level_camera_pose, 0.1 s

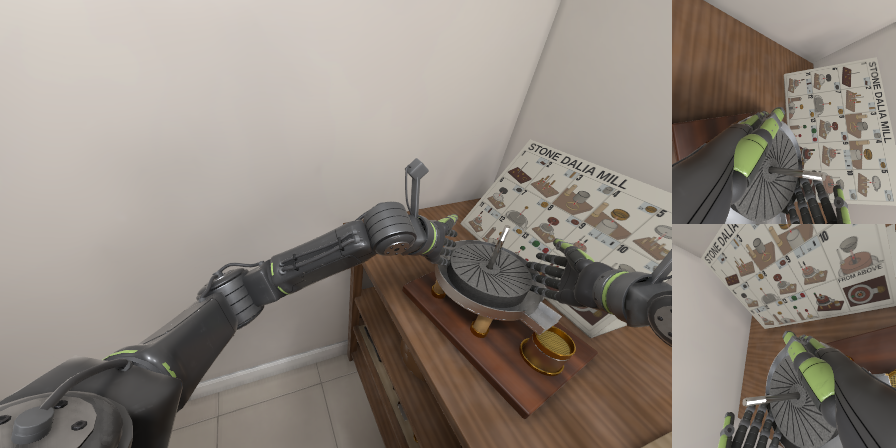R 322 326 370, -67 16 72, 65 59 47, 28, tips 56 104 74, 27 144 96, 4 150 106, -16 144 99, -38 122 86. L 275 325 391, 98 14 -15, -3 -61 -79, 30, tips 55 -104 74, 26 -144 97, 4 -153 102, -16 -144 99, -37 -121 87. Base. Head 28 36. Camera 524, 0 58 81, 100 0 0
R580581342433516572565559547028t500500500i500500500m500500500r500500500l500500500 L569581348598514485497439421030t500500500i500500500m500500500r500500500l500500500 B500500500 E500500

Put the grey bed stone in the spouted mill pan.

R577581343430511571561561550028t500500501m500503496r496483515l504492507 L571581346598509482492437422029i501500500r498517514l501507507
